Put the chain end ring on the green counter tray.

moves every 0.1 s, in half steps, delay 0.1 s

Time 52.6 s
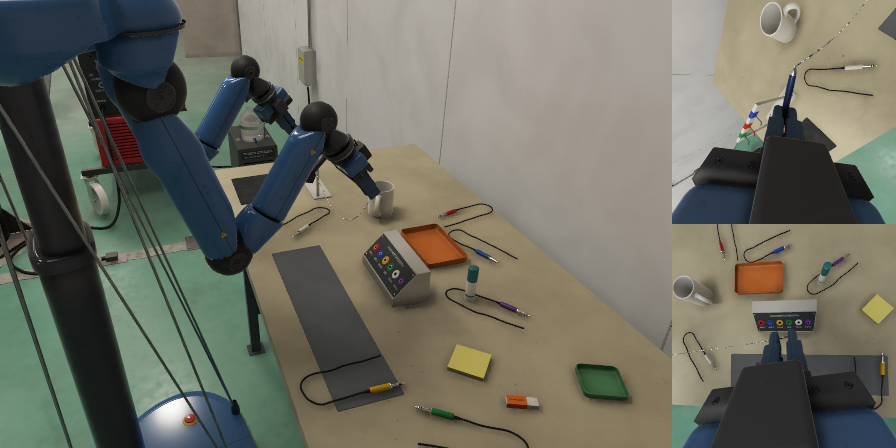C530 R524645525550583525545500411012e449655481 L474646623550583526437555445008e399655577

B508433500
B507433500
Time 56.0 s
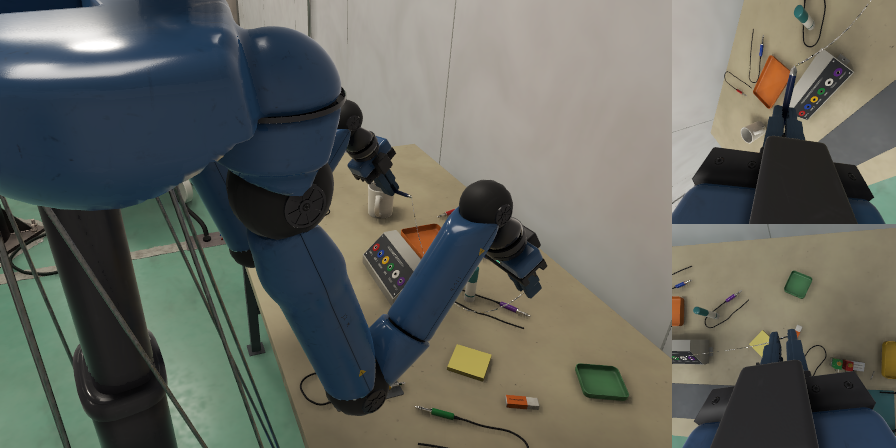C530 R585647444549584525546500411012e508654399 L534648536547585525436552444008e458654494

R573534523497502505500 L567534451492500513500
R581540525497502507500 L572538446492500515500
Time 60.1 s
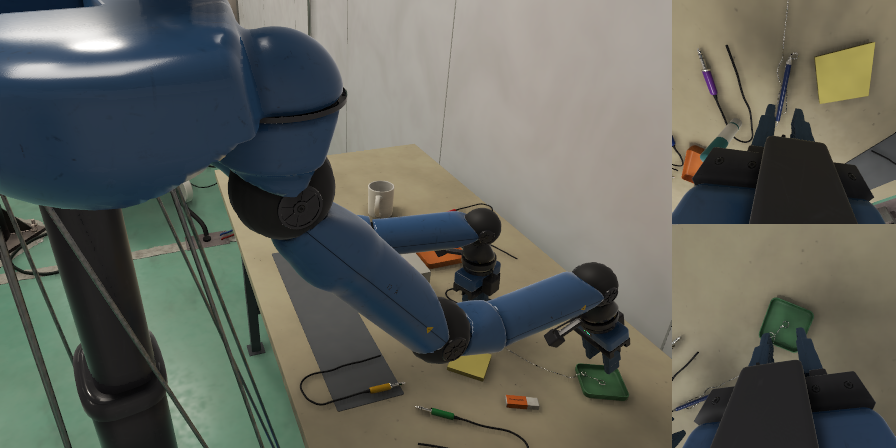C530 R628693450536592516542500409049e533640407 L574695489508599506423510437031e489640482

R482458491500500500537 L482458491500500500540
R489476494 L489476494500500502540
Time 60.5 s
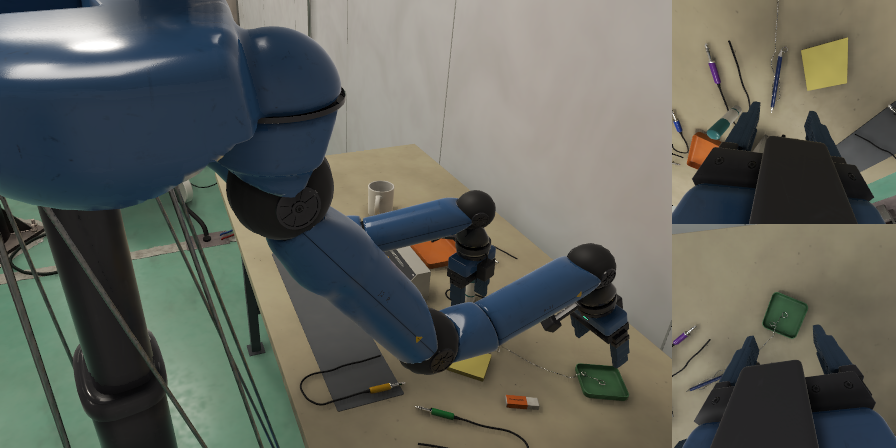C530 R624685448536592517542500409093e531642406 L570687487508599507423510438074e487642482

hold
hold
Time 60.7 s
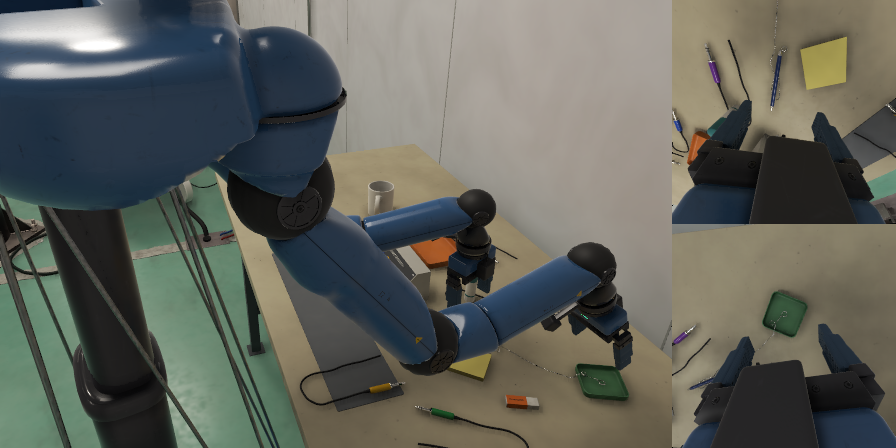C530 R624685448536592516542500409094e531642406 L570687487508600507423510438094e487642482

hold
hold
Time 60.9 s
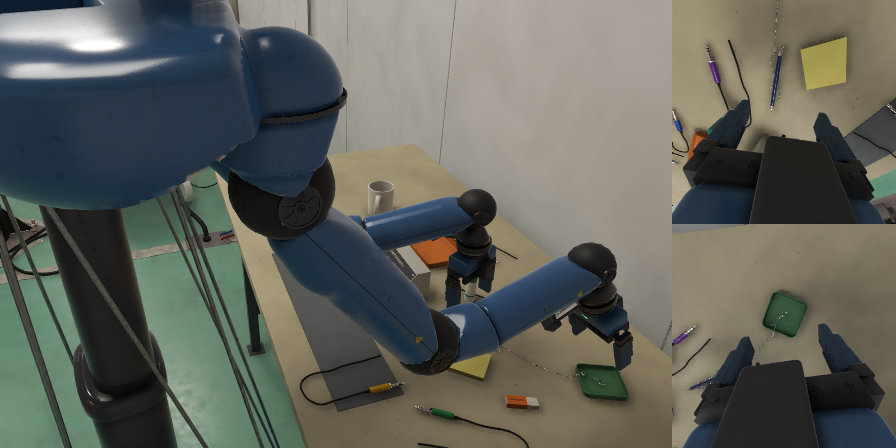C530 R624685448536592516542500409094e531642406 L570687487507600507423510438094e487642482

hold
hold
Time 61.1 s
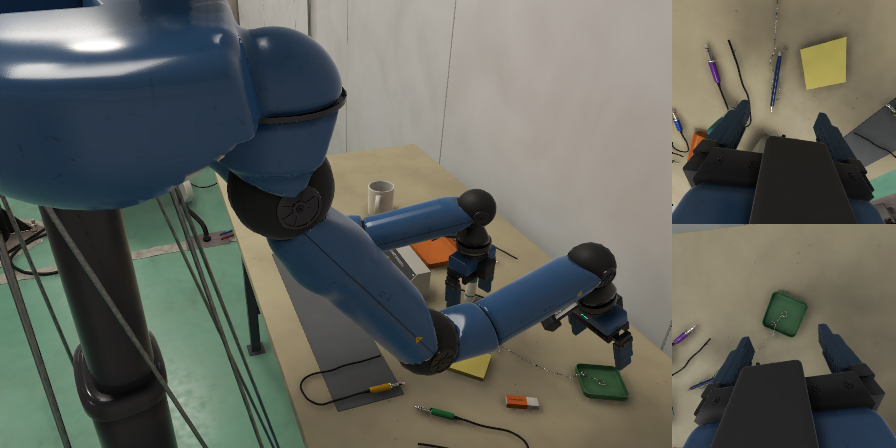C530 R624685448536592516542500409094e531642406 L570687487507600507423510438094e487642482

hold
hold
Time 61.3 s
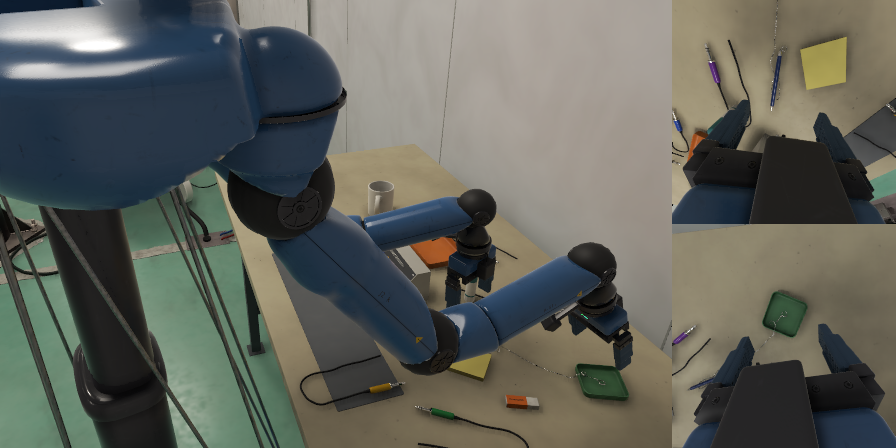C530 R624685448536592516542500409094e531642406 L570687487507600507423510438094e487642482

hold
hold
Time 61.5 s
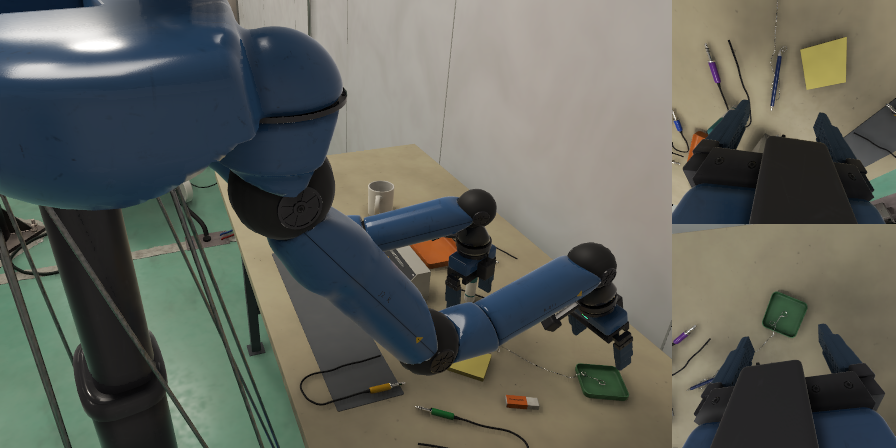C530 R624685448536592516542500409094e531642406 L570687487507600507423510438094e487642482

hold
hold
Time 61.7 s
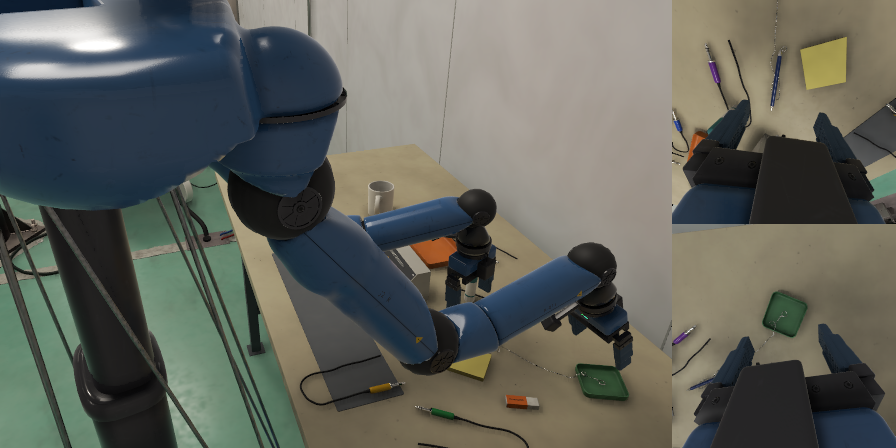C530 R624685448536592516542500409094e531642406 L570687487507600507423510438094e487642482

done
